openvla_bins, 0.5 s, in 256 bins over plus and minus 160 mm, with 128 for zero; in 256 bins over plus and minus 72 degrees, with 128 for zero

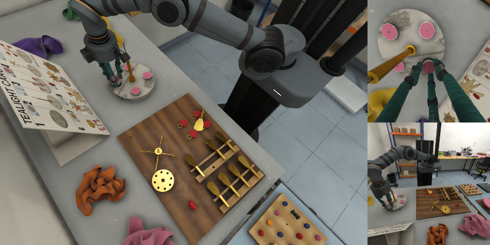R -282 -178 795, -7 46 89, 26 87 -43, 36. Base. Camera 700, 8 -45 -89

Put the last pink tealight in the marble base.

128 131 135 128 128 128 55 128 128 128
